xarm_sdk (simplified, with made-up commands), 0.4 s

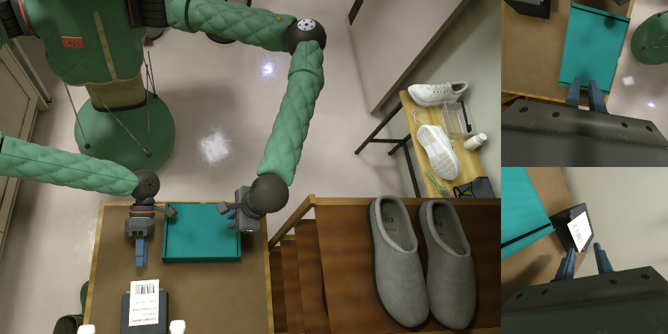R 893 71 133, 91 -19 -36, 33 -14 93, 34. L 862 325 226, -3 -32 -95, -97 22 -4, 16. Base. Camera 1095 182 1133, -38 23 -90, 25 96 14
right.set_servo_cartesian([892.5, 71.2, 133.4, 110.9, -3.6, 76.6])
right.set_gripper_position(263)
left.set_servo_cartesian([862.3, 325.5, 225.7, -177.4, -18.5, -103.6])
left.set_gripper_position(126)
base.move(0.0, 0.0, 0.0)

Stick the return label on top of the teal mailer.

right.set_servo_cartesian([892.7, 71.4, 115.1, 107.6, 0.0, 80.2])
left.set_servo_cartesian([862.6, 325.6, 225.6, -177.4, -18.5, -103.6])
